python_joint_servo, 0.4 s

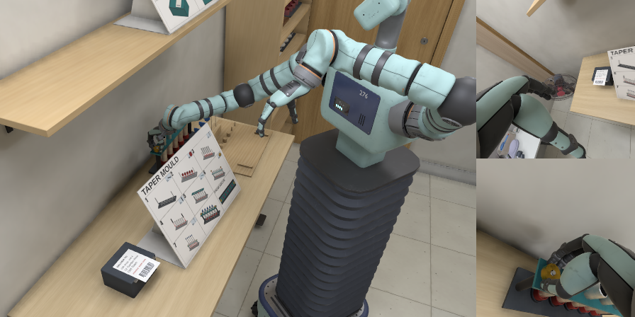R joints 33 39 -16 66 39 -99 108, 534 -479 125, 1 1 -100, 35 -94 -1, 21, tips 11 22 104, 20 55 105, 5 56 105. L joints 123 64 -86 109 122 -96 101, 440 115 551, 0 0 -100, -100 0 0, 81, tips 13 10 103, 18 -89 104, 3 -90 105. Torso joints 430. Base. Camera 949 743 1067, -43 -67 -61, -86 51 5
right.servo_j([0.569, 0.679, -0.284, 1.148, 0.680, -1.728, 1.879])
right.gripper.move(0.021)
right.move_thumb(0.011, 0.022, 0.104)
right.move_index(0.020, 0.055, 0.105)
right.move_middle(0.005, 0.056, 0.105)
left.servo_j([2.144, 1.115, -1.494, 1.896, 2.126, -1.667, 1.756])
left.gripper.move(0.081)
left.move_thumb(0.013, 0.010, 0.103)
left.move_index(0.018, -0.089, 0.104)
left.move_middle(0.003, -0.090, 0.105)
torso.move(0.430)
base.move(0.000, 0.000, 0.000)

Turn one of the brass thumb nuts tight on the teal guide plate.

right.servo_j([0.654, 0.581, -0.212, 1.005, 0.620, -1.913, 2.135])
right.move_thumb(0.012, 0.021, 0.104)
right.move_index(0.020, 0.056, 0.105)
right.move_middle(0.005, 0.057, 0.105)
left.servo_j([2.149, 1.118, -1.494, 1.904, 2.129, -1.669, 1.763])
